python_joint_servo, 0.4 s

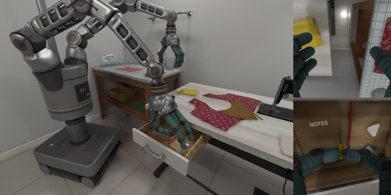R joints -8 67 -23 73 -10 31 34, 882 -249 44, 19 -11 -98, 87 -45 22, 5, tips 0 -20 208, 37 125 231, 0 14 210, -37 125 231. L joints 12 44 12 69 -31 69 -19, 820 335 335, 0 0 -100, -89 45 0, 139, tips 0 86 232, 37 -82 235, 0 -82 235, -37 -82 235. Torso joints 44. Camera 943 -834 514, -25 88 -39, 96 27 -2
right.servo_j([-0.145, 1.167, -0.400, 1.270, -0.169, 0.533, 0.599])
right.gripper.move(0.005)
right.move_thumb(0.000, -0.020, 0.208)
right.move_index(0.037, 0.125, 0.231)
right.move_middle(0.000, 0.014, 0.210)
right.move_ring(-0.037, 0.125, 0.231)
left.servo_j([0.215, 0.764, 0.215, 1.197, -0.535, 1.211, -0.336])
left.gripper.move(0.139)
left.move_thumb(0.000, 0.086, 0.232)
left.move_index(0.037, -0.082, 0.235)
left.move_middle(0.000, -0.082, 0.235)
left.move_ring(-0.037, -0.082, 0.235)
torso.move(0.044)

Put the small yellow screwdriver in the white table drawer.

right.servo_j([-0.141, 1.180, -0.400, 1.269, -0.169, 0.512, 0.601])
right.gripper.move(0.000)
right.move_thumb(0.000, -0.016, 0.206)
right.move_index(0.037, 0.125, 0.232)
right.move_middle(0.000, 0.007, 0.207)
right.move_ring(-0.037, 0.125, 0.232)
left.servo_j([0.215, 0.764, 0.216, 1.196, -0.534, 1.213, -0.337])
left.gripper.move(0.140)
left.move_index(0.037, -0.083, 0.235)
left.move_middle(0.000, -0.083, 0.235)
left.move_ring(-0.037, -0.083, 0.235)
